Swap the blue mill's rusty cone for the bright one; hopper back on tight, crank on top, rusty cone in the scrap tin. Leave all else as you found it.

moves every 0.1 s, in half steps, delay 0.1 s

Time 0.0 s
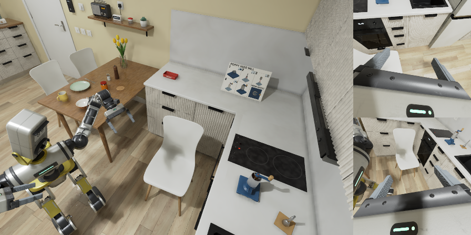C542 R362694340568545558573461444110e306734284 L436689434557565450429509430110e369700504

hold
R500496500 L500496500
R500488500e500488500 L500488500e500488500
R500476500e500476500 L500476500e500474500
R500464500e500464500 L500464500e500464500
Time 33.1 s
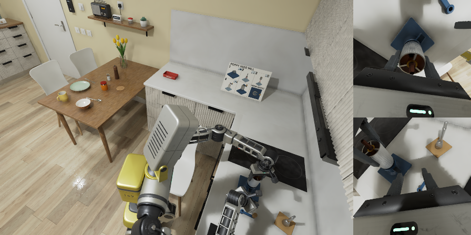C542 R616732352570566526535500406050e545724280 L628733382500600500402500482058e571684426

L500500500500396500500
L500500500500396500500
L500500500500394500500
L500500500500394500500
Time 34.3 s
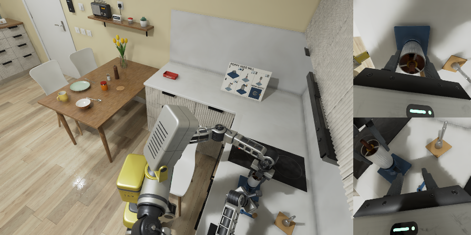C542 R616732352570566526535500406050e545724280 L628733382500600500584500445058e571683426

L500500500500394500500
L500500500500396500500
L500500500500396500500
L500500500500418500500
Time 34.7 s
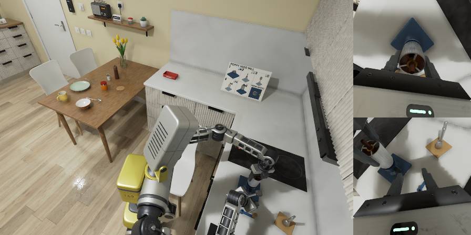C542 R616732352570566526535500406050e545724280 L628733382500600500598500522058e571682426

L500500500500460500500
hold
hold
L500500500500500500511
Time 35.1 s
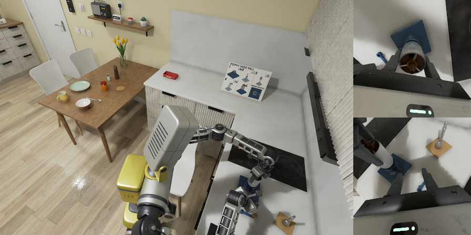C542 R616732352570566526535500406050e545724280 L628733382500600500588500548058e571682426

hold
hold
hold
L500500500500508500500
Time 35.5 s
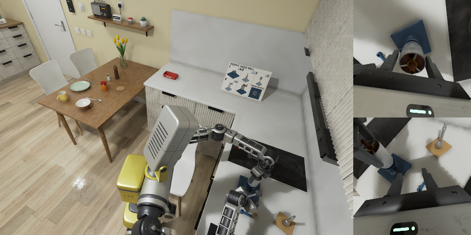C542 R616732352570566526535500406050e545724280 L628733382500600500588500548069e571682426

L500500500500546500500
L500500500500584500500
L500500500500600500500
L500500500500604500500
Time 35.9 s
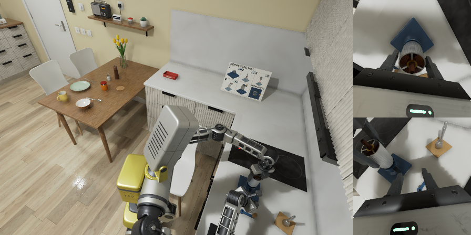C542 R616732352570566526535500406050e545724280 L628733382500600500600500507069e571683426

L500500500500606500500
L500500500500606500500
L500500500500604498500
L500500500500604498500
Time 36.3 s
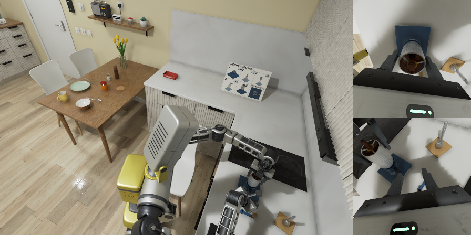C542 R616732352570566526535500406050e545724280 L628733382500600500574500433069e571683426

L500500500500604500500
L500500500500604500500
L500500500500604500500
L500500500500606500500
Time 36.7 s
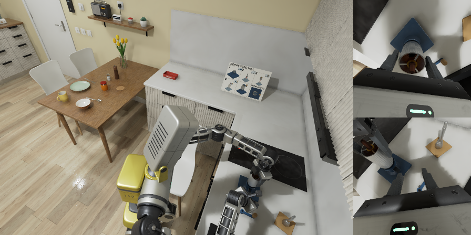C542 R616732352570566526535500406050e545724280 L628733382500600500505500400069e571683426

L500500500500606500500
L500500500500604500500
L500500500500604500500
L500500500500604500500
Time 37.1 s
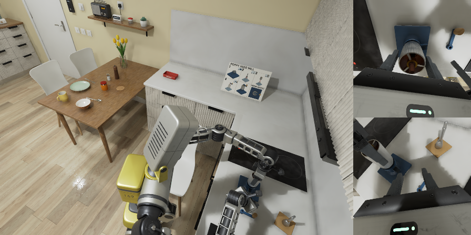C542 R616732352570566526535500406050e545724280 L628733382500600500432500427069e571684426

L500500500500604500500
L500500500500606500500
L500500500500606500500
L500500500500604500500
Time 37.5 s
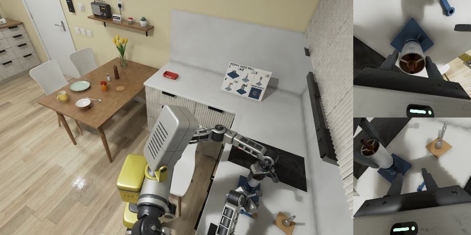C542 R616732352570566526535500406050e545724280 L628733382500600500400500497069e571684426

L500500500500604500500
L500500500500604500500
L500500500500604500500
L500500500500606500500
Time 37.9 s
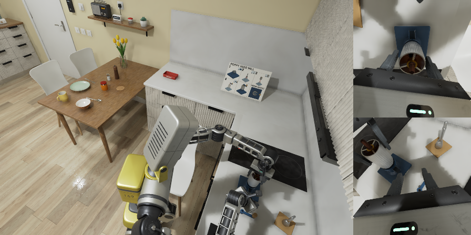C542 R616732352570566526535500406050e545724280 L628733382500600500428500569069e571684426

L500500500500606500500
L500500500500596500500
L500500500500560500500
hold
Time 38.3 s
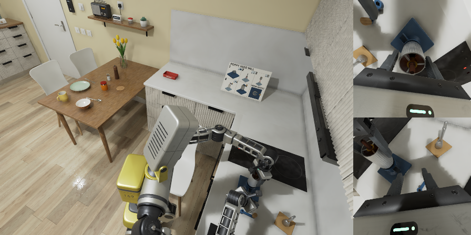C542 R616732352570566526535500406050e545724280 L628733382500600499487501599069e571685426

hold
L500500500502500500460
L500500500502500500460
L500500500500500500460
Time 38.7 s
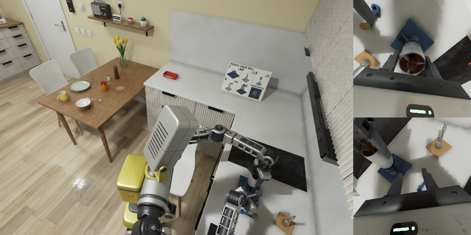C542 R616732352570566526535500406050e545724280 L628733382500600500496500600057e571685426

L500500500500500500490
L500500500500492500490
L500500500500456500490
L500498500500416500500
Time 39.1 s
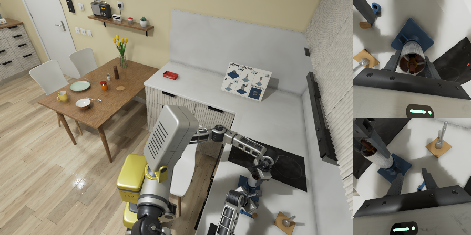C542 R616732352570566526535500406050e545724280 L628733382500600500490500599057e571685426

L500498500500398500500
L500498500500396500500
L500498500500396500500
L500498500500396500500e500494500
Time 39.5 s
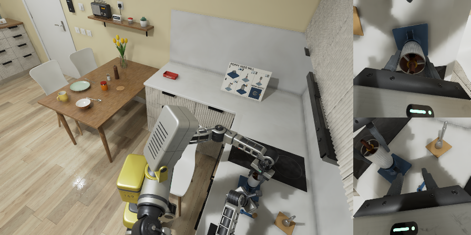C542 R616732352570566526535500406050e545724280 L628733382500600500424500565057e571684426

L500498500500394500500
L500498500500394500500
R500502500 L500498500500396500500
L500496500500396500500
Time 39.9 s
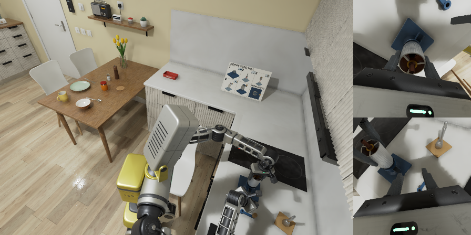C542 R616732352570566526535500406050e545724280 L628733382500600500400500501057e571684426

L500496500500396500500
L500496500500394500500
L500496500500394500500
L500496500500396500500
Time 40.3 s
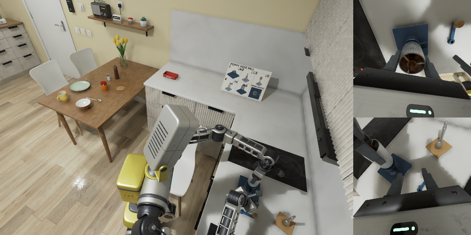C542 R617732352570566526535500406050e545724280 L628733382500600500436500423057e571684426

L500496500500396500500
L500496500500394500500
L500494500500394500500
L500494500500396500500
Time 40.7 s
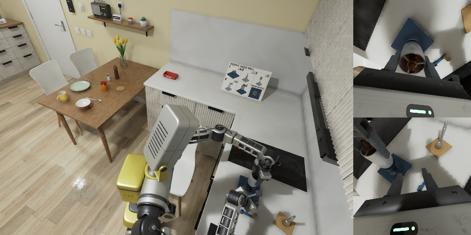C542 R616732352570566526535500406050e545724280 L628732382500600500501500400057e571684426

L500494500500396500500e498486500
L500494500500396500500
L500494500502394500500
L500494500502394500500
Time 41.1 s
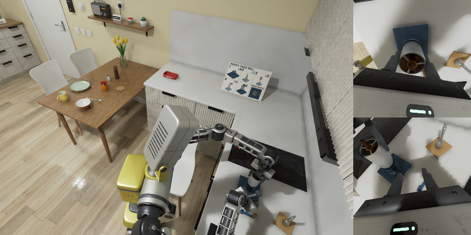C542 R617732352570566526535500406050e545724280 L628732382500600500578500438057e571682426

L500494500500396500500
L500494500500396500500
L500492500500394500500
L500492500500402500500
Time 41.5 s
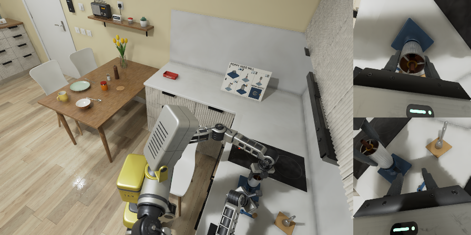C542 R617732352570566526535500406050e545724280 L628732382500600500599500512057e571682426

L500492500500440500500
hold
hold
L500500500500500502500
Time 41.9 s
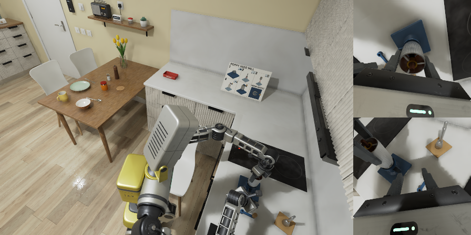C542 R616732352570566526535500406050e545724280 L628731382500600500588500547057e571681426

hold
hold
L500494500
L500486500
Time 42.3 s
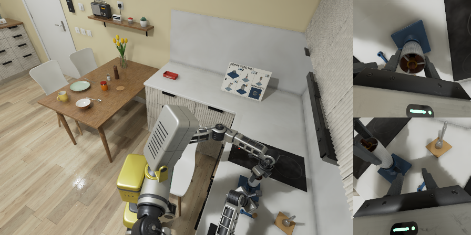C542 R616732352570566526535500406050e545724280 L628731382499600500588501547057e571681426

L500474500
R500498502 L500460500500498498500
R501492512500498498500 L498448500500496500500
R500484528502494498500 L498438500500494500500
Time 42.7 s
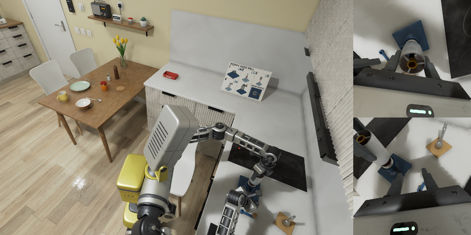C542 R617732352570566526535500406050e545724280 L628725382500600500588500548057e571679425

R500472550504490496500 L500428500500492500500
R502462570503488494500 L500424504500490500500
R501458578503488492500 L498434518500488500500
R500458576503488492500 L495452539500486500500
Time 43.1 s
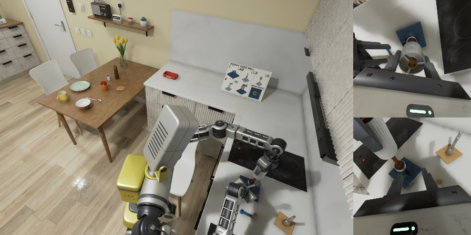C542 R617725365570563533542500409050e548721286 L628709383500600500584500554057e570672422

R499468558501490494500 L495474565500486500500
R499478538502492496500 L493490585500488500500
R500490518 L490498595500488500500
L490500597500488500500
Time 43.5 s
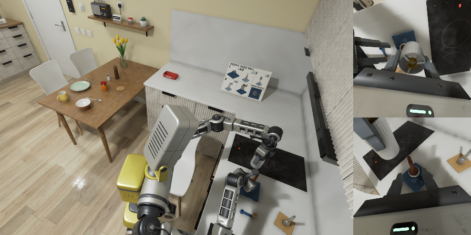C542 R617719376570560539548500412050e552718295 L626705398500600500579500562057e567669432

R500498500 L492502593500488500500
L491502585502488502500
L493500565502492502500
L495498541500494500500
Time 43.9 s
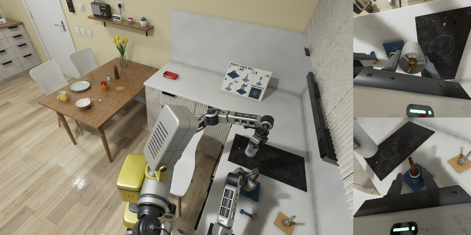C542 R617719376570559539548500412050e552717295 L624705418500600500573500569057e562671445

L498498518
L500498506
hold
hold
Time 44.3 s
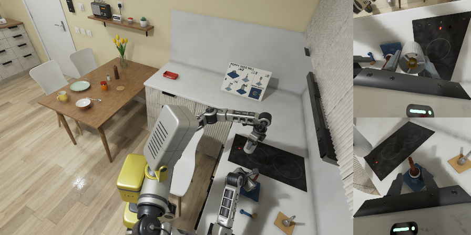C542 R617719376570559539548500412050e552717295 L624705422500600500571500570057e561671449

R508508503
R519516508
R530524518
R536530521
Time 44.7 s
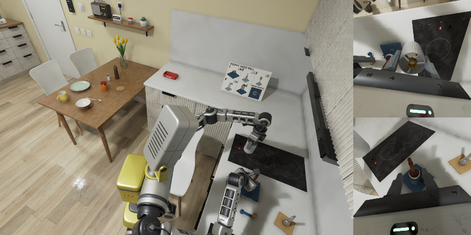C542 R620721377570559539548500412050e552718296 L624705422500600500571500570057e561671448

R536532521
R534528517
R529524516
R525520512
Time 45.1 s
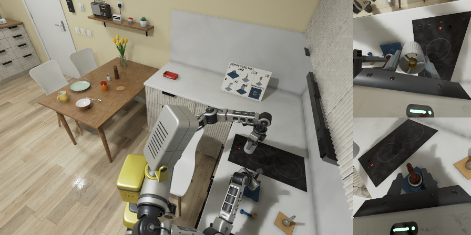C542 R628728382570560539548500412050e552718302 L624705421500600500571500570057e561671448

R517514511
R510508505
R504502504
hold
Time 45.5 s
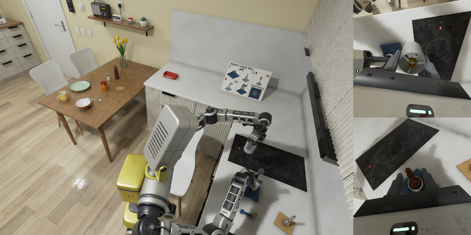C542 R631731384570559539548500412050e552717305 L624705421500600500571500570057e561671448

R500500500
R500500498500500500460
R500500498500500500460
R500500500500500500460
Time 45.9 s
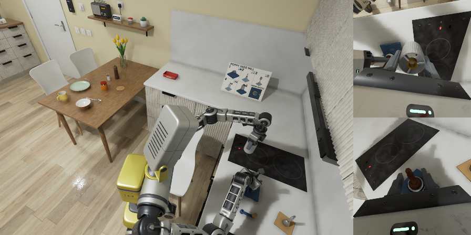C542 R631731384570559539548500412032e552717305 L624705421500600500571500570057e561671448

R500500500500500500483
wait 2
R500496500
R500488500
R500472500
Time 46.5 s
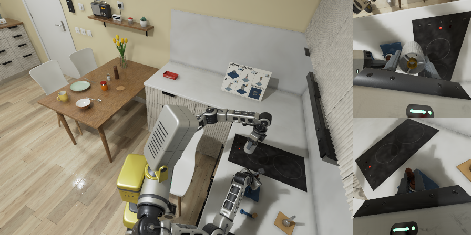C542 R631731384570560539548500412013e552717305 L624705422500600500571500570057e561671448

R498460500
R488456497
R475460490
R452476480
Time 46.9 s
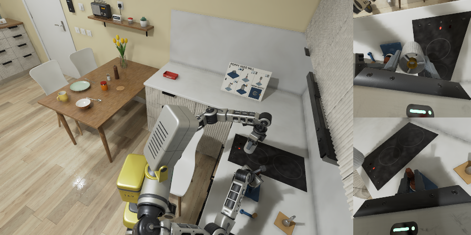C542 R629723383570559539548500412013e553714305 L624705422500600500571500570057e561671448

R431494472
R419514469500498500500
R415528469500494500500
R417544471500488500500
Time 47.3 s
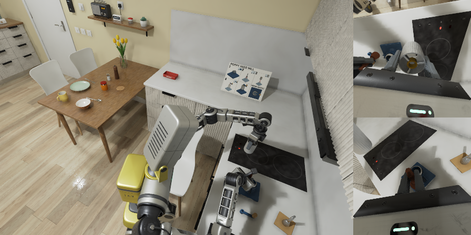C542 R614722377570559540549500413013e551718296 L624705421500600500571500570057e561671448

R424554474500484500500
R436562479500486500500
R451566484500490502500
R469566489500494502500
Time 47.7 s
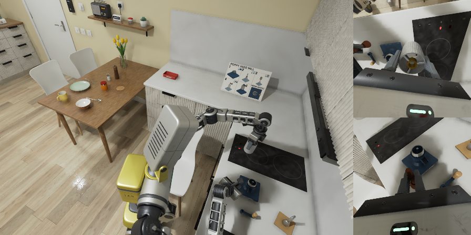C542 R599734372566559546557500418013e544728284 L624705421500600500571500570057e561671448

R481560494
R490546497
R496532498
R498520500
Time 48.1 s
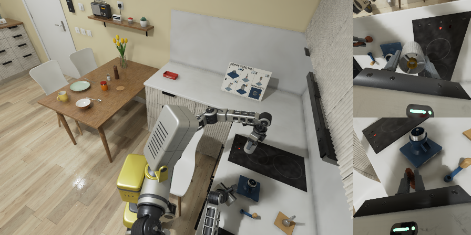C542 R595746370565559547559500419013e537735279 L624705422500600500571500570057e561671448

R500510500
R500504500
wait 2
R498502500500500500536
hold
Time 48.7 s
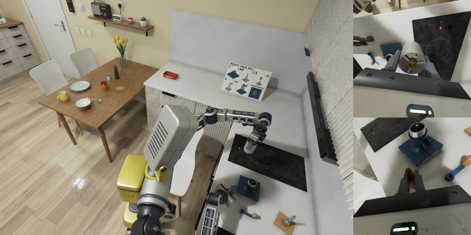C542 R596748370565559547559500419013e536736279 L624705421500600500571500570057e561671448

hold
hold
R498496496
R491492493
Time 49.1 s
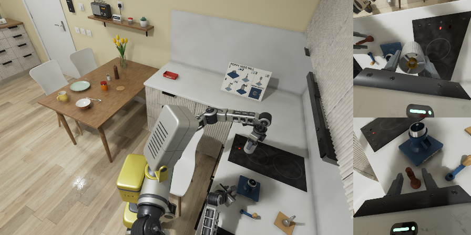C542 R595749370565559547559500419049e536736279 L624705422500600500571500570057e561671448

R479480486
R466468475
R461460465
R464456459500502498500
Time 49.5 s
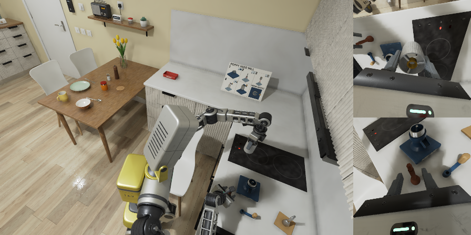C542 R591744367565559547559500419049e535736276 L624705422500600500571500570057e561671448

R488460457500506498500
R526472456502510498500
R562484455502512496500 L500500500
R586490453502516496500e507480485
